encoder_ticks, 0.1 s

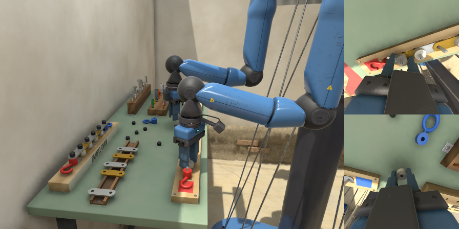R joints 4 -6 110 0 -104 -20, 396 -240 48, 0 0 -100, 28 -96 0, 28. L joints -17 -4 108 0 -103 -27, 395 121 43, 0 0 -100, -70 -72 0, 37. Torso joints 779. Base. Camera 522 777 452, -11 -93 -36, -99 11 1
2096,1981,3303,2045,860,1817,28,1858,2000,3273,2049,874,1737,37,779,0,0,2048

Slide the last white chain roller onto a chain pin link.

2003,1978,3329,2049,835,1911,1,1858,2010,3292,2049,838,1743,37,779,0,0,2048
